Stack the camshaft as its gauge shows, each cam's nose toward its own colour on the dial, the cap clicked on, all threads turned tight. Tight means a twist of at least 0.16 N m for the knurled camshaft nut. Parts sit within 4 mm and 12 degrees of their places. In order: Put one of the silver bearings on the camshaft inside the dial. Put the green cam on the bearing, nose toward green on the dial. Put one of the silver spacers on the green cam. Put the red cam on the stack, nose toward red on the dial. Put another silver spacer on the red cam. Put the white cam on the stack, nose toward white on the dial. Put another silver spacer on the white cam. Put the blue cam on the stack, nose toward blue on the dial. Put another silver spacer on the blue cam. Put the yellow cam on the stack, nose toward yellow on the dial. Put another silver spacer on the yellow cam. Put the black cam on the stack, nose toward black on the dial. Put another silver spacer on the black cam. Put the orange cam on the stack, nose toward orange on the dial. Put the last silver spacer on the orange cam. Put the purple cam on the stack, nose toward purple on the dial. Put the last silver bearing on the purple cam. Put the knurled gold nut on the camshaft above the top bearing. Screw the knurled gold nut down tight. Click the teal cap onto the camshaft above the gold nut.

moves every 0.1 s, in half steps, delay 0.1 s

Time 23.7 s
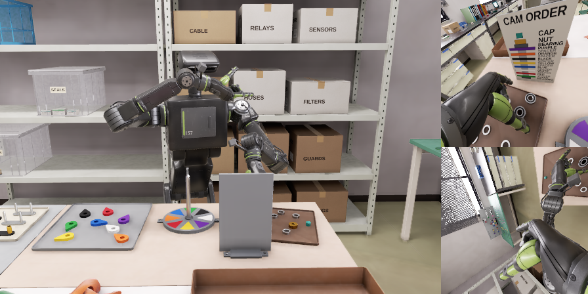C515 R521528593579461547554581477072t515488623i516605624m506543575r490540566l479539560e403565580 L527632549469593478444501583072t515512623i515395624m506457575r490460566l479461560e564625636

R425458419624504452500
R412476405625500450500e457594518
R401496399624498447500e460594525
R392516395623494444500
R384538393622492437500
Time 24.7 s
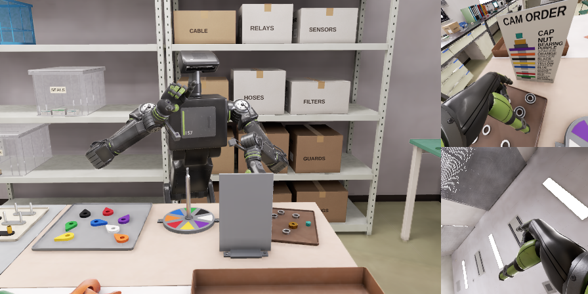C515 R464539535519478404563428530072t515488623i516605624m506543575r490540566l479539560e377605597 L527632549469593478444501583072t515512623i515395624m506457574r490460566l479461560e564625636

R359648434596518423500e444518561
R355656450590528422500e444506561
R354654469581538425500e448494557
R354648490572546429500e449484555
R360638509565552435500e454478550
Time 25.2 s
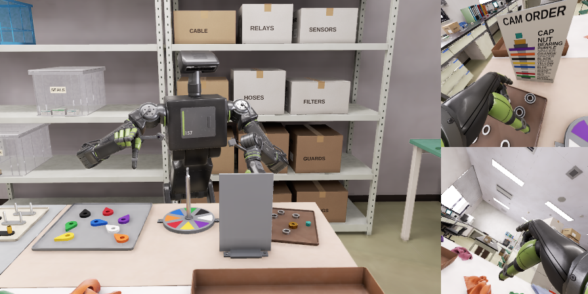C515 R421587519514555417488418444072t515488623i516605624m506543575r490540566l479539560e358607617 L527632549469593478444501583072t515512623i515395624m506457575r490460566l479461560e564625636

R365624525558556440500e459472544
R373608540550560447500e464468540
R384594550541562456500e469468534
R395576556534560464500e474466529
R406562560532558469500e479466523
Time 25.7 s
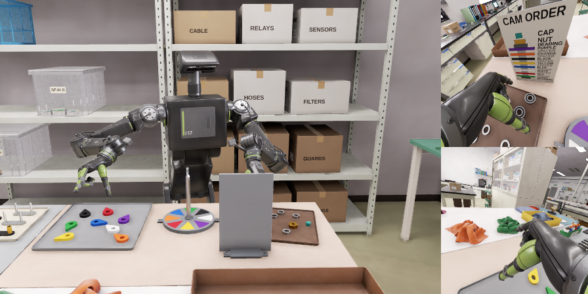C515 R390616527513579441429466438072t515488623i516605624m506543575r490540566l479539560e349600627 L527632549469593478444501583072t515512623i515395624m506457575r490460566l479461560e564625636

R416548562526558475500e485468517
R426536561523554482500e485468515
R438526558518548487500e489472512
R448518552514542491500e491472509
R457514548512538495500e493476505
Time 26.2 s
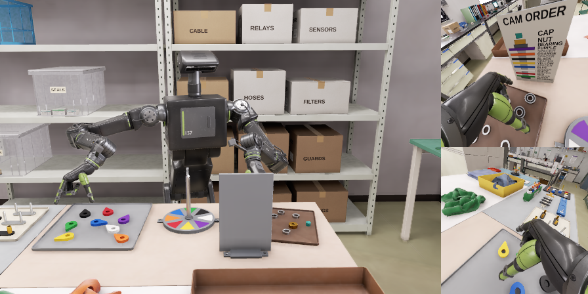C515 R368630543506589455403495477072t515488623i516605624m506543575r490540566l479539560e345591632 L527632549469593478444501583072t515512623i515395624m506457574r490460566l479461560e564625636

R465508541511532497500
R474502534508524497500
R482500527505518498500
R488500519504512500500
R494498511502506501500
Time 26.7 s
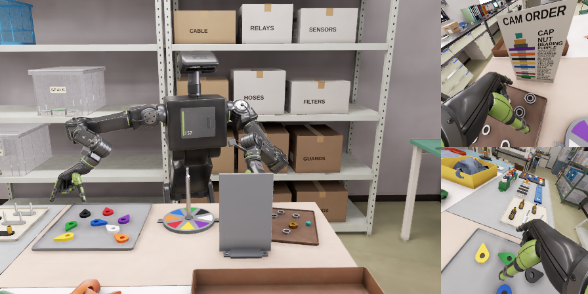C515 R359633553498592462400500504072t515488623i516605624m506543575r490540566l479539560e343585633 L527632549469593478444501583072t515512623i515395624m506457574r490460566l479461560e564625636

hold
hold
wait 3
R503494504
hold
hold
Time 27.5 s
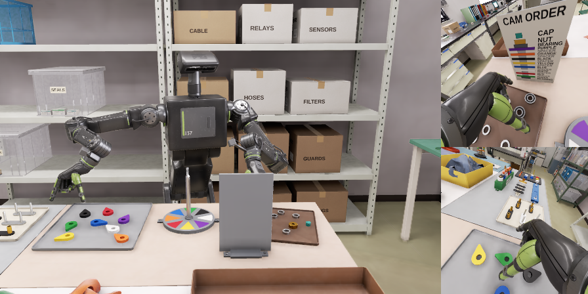C515 R359632554497593463400499506072t515488623i516605624m506543575r490540566l479539560e343584633 L527632549469593478444501583072t515512623i515395624m506457574r490460566l479461560e564625636

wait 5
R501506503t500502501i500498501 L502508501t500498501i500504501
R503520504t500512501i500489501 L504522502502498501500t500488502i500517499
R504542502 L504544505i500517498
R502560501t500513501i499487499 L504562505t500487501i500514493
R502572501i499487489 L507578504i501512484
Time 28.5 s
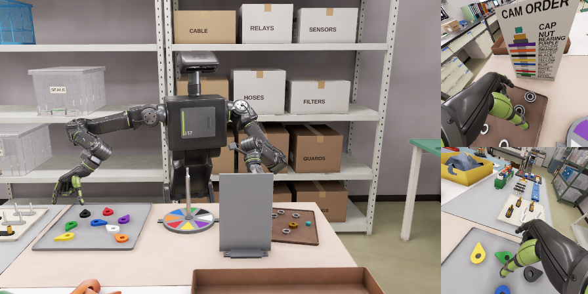C515 R359637554497593463400499506059t515496625i516596625m506543575r490540566l479539560e343588634 L527637549469593479444500583056t515505625i515410624m506457575r490460566l479461560e563627638

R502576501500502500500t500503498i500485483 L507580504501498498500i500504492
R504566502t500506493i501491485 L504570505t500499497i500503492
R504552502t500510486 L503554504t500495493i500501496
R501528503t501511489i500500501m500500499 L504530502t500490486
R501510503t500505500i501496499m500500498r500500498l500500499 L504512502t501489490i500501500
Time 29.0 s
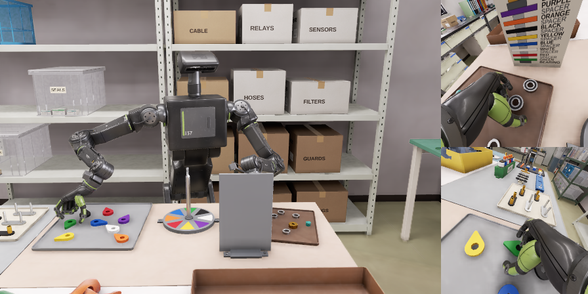C515 R359656554497593463400500507037t516509619i516578608m506543575r490540566l479539560e347601634 L528656549470593480443500582041t516495623i516420610m506457575r490460566l479461560e562633645

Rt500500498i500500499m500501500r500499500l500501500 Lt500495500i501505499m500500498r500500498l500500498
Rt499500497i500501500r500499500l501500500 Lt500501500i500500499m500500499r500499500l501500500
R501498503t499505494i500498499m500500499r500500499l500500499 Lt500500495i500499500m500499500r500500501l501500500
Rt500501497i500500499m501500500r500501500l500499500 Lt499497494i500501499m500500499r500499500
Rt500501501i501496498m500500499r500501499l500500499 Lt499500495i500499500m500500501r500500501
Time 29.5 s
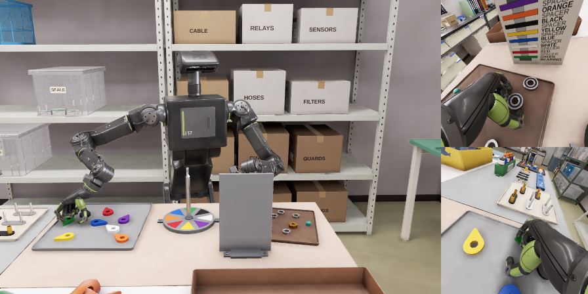C515 R359658554497593463400500507031t515515611i516578609m506544574r490540566l479539559e347602635 L528658549471593479443500582032t516486614i516422608m506456573r490460566l479461559e562634646

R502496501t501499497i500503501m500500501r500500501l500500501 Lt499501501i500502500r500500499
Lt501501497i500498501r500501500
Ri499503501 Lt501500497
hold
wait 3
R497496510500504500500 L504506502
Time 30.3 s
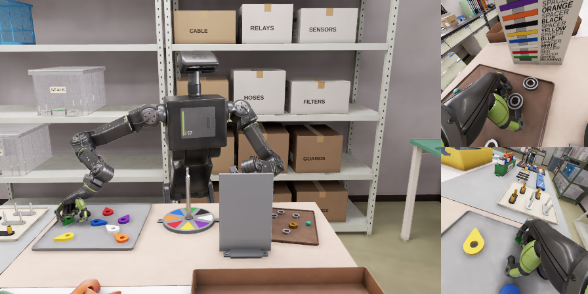C515 R359658554497593463400500507031t516516608i516579608m506544574r490540566l478539560e347602634 L528658549471593479443500582031t516485607i516422608m506456574r490460566l479461559e562634646

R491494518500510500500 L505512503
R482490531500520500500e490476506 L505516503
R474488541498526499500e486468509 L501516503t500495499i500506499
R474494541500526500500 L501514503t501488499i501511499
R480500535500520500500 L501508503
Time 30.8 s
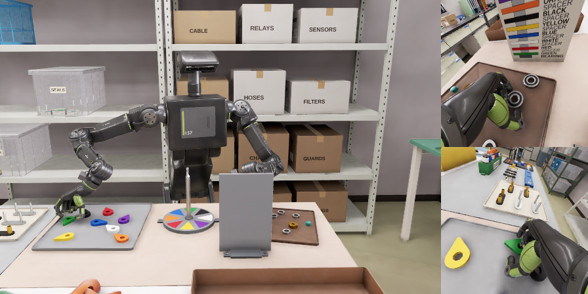C515 R354656561492593463403500523031t516516608i516579608m506544574r490540566l478539560e345598636 L529662549471593480443500582027t516483607i516424608m506456574r490460566l479461559e561634647

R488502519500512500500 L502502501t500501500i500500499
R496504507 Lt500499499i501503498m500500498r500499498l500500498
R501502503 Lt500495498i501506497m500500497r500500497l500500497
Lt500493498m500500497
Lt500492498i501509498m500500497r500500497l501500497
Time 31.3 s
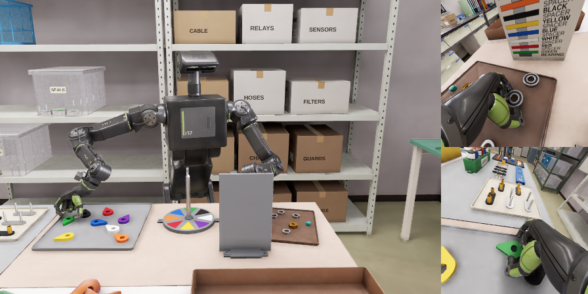C515 R352658564489593464405500530031t516516608i516579608m506544574r490540566l478539560e344597637 L529663549471593479443500582023t517480606i517428607m506456572r490460564l479461557e561635648

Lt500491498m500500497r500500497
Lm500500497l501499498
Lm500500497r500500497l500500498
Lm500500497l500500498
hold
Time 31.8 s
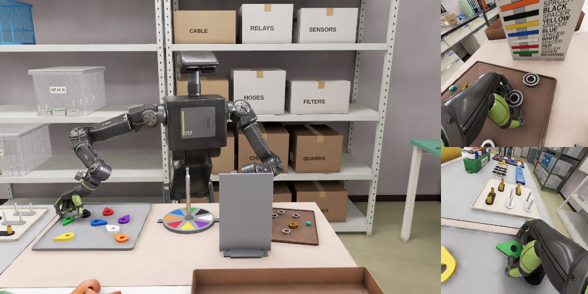C515 R352658564489593464405500530031t516516608i516579608m506544574r490540566l478539560e344597637 L529663549471593479443500582022t516480607i517428607m506456568r491460560l479461554e561635648

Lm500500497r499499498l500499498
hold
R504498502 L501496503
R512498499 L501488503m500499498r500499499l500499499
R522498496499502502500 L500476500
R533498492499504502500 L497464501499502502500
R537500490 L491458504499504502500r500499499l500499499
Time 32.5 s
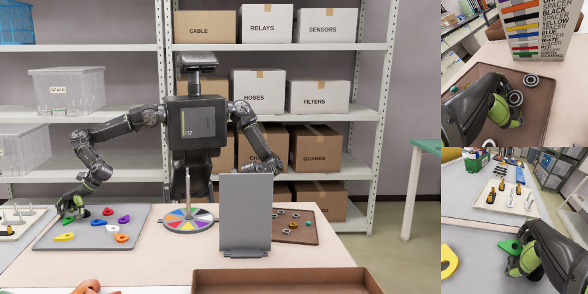C515 R354658563488593464405500530031t516516608i516579608m506544574r490540566l478539560e346600636 L529661549471593479443500582023t516480607i517428607m506455563r490459557l478459551e561634647

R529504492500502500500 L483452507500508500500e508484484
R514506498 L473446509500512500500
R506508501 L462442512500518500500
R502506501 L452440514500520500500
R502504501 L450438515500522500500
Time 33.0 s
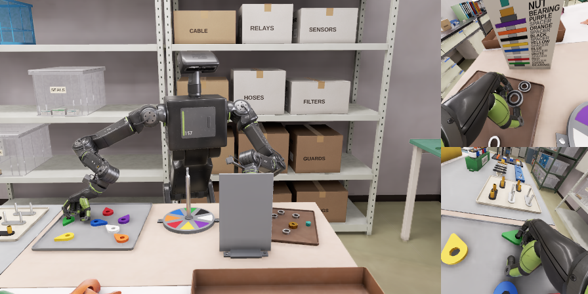C515 R360659561487593465405499532031t516516608i516579608m506544574r490540566l478539560e350607634 L522648551468593482451500587023t516480607i517428607m506455563r490458556l478458551e562631643

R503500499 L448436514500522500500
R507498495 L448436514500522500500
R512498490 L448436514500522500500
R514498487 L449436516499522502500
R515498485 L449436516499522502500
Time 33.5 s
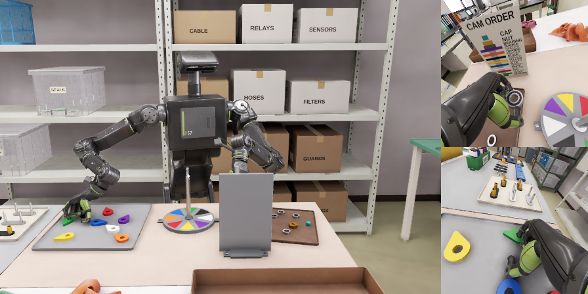C515 R361660560488593465405499532031t516516608i516579608m506544574r490540566l478539560e351609633 L508631554465593489469500595023t516480607i517428607m506455563r490458556l478458551e559626634

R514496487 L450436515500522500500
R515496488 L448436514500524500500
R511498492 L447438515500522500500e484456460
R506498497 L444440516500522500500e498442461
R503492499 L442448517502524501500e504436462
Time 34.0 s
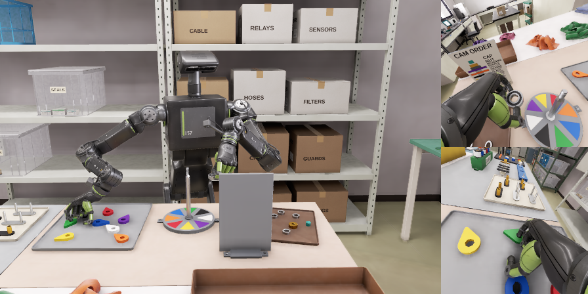C515 R364660556488593465405499532031t516516608i516579608m506544574r490540566l478539560e355613629 L493615557463593496490500599023t516480607i517428607m506455563r490458556l478458551e554617624

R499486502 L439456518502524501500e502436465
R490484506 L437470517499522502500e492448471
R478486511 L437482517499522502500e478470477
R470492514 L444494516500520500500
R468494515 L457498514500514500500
